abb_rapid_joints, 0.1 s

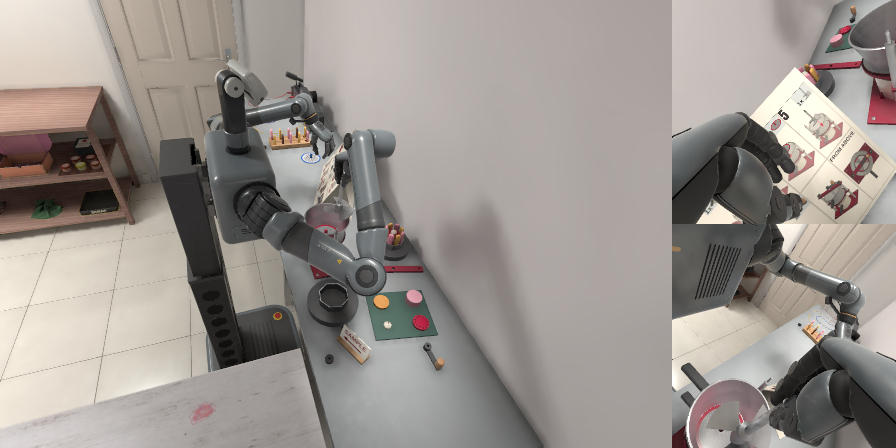R joints 52 58 -14 135 120 -90 -14, 355 -60 392, -5 3 -100, -22 98 4, 2, tips 16 37 123, 24 55 125, 6 55 124, -13 50 121. L joints -21 67 30 134 91 -75 -17, 418 340 245, 0 0 -100, -72 70 0, 22, tips 17 -28 123, 25 -66 125, 6 -66 124, -14 -66 121. Torso joints 741. Base. Camera -8 -861 1023, 30 67 -68, 94 -34 8
T_ROB_R: MoveAbsJ [51.6,57.5,-14.0,134.5,119.9,-89.5,-14.4], vmax, fine, tool0;
T_ROB_R: g_MoveTo 1.6;
T_ROB_R: Set_thumb [16.3,37.1,123.3];
T_ROB_R: Set_index [24.2,55.4,124.8];
T_ROB_R: Set_middle [5.6,55.2,124.2];
T_ROB_R: Set_ring [-12.9,50.4,121.1];
T_ROB_L: MoveAbsJ [-20.5,66.6,29.5,134.4,91.1,-75.0,-16.7], vmax, fine, tool0;
T_ROB_L: g_MoveTo 21.5;
T_ROB_L: Set_thumb [16.6,-27.7,123.2];
T_ROB_L: Set_index [25.2,-65.9,124.8];
T_ROB_L: Set_middle [5.6,-65.5,124.3];
T_ROB_L: Set_ring [-14.3,-66.1,120.9];
Set_torso [741.4];
Set_base [0.0,0.0,0.0];

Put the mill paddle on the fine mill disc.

T_ROB_R: MoveAbsJ [52.7,52.0,-21.0,135.5,116.8,-88.3,-18.2], vmax, fine, tool0;
T_ROB_R: g_MoveTo 0.0;
T_ROB_R: Set_thumb [19.9,54.5,117.2];
T_ROB_R: Set_index [23.3,42.2,119.4];
T_ROB_R: Set_middle [5.6,50.4,121.2];
T_ROB_R: Set_ring [-13.3,50.9,121.1];
T_ROB_L: MoveAbsJ [-20.5,66.5,29.6,134.5,91.2,-75.0,-16.7], vmax, fine, tool0;
T_ROB_L: Set_thumb [16.6,-27.8,123.2];
T_ROB_L: Set_index [25.6,-66.3,124.8];
T_ROB_L: Set_middle [5.6,-66.3,124.3];
T_ROB_L: Set_ring [-14.4,-66.2,120.9];
